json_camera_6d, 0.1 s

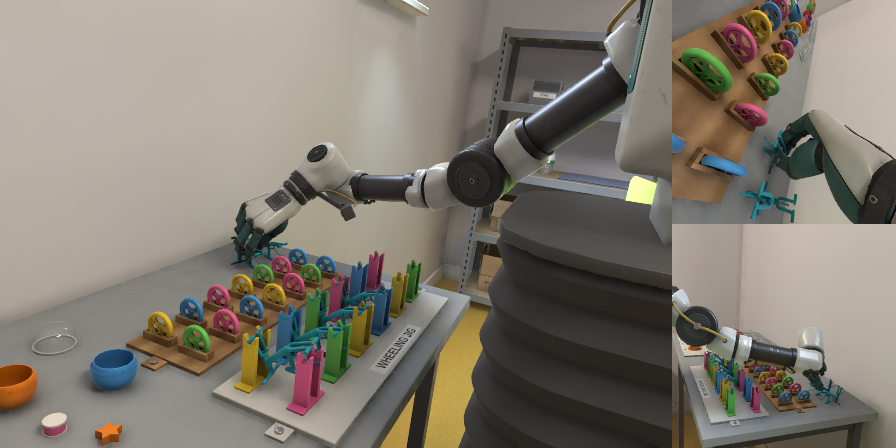R -166 53 981, -50 71 49, -57 16 -81, 2, tips 15 38 124, 23 54 125, 6 55 125, -9 40 64, -21 39 58. Base. Camera 359, 10 -96 -26
{"arm": {"position": [-0.166, 0.053, 0.981], "rotation": [0.652, 0.684, -0.327, -0.571, 0.159, -0.806], "gripper": 0.002, "thumb": [0.015, 0.038, 0.124], "index": [0.023, 0.054, 0.125], "middle": [0.006, 0.055, 0.125], "ring": [-0.009, 0.040, 0.064], "little": [-0.021, 0.039, 0.058]}, "base": [0.000, 0.000, 0.000]}

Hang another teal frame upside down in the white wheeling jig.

{"arm": {"position": [-0.166, 0.053, 0.981], "rotation": [0.652, 0.684, -0.327, -0.571, 0.159, -0.806], "gripper": 0.000, "thumb": [0.016, 0.048, 0.121], "index": [0.023, 0.051, 0.124], "middle": [0.006, 0.049, 0.123], "ring": [-0.009, 0.040, 0.061], "little": [-0.020, 0.039, 0.055]}, "base": [0.000, 0.000, 0.000]}
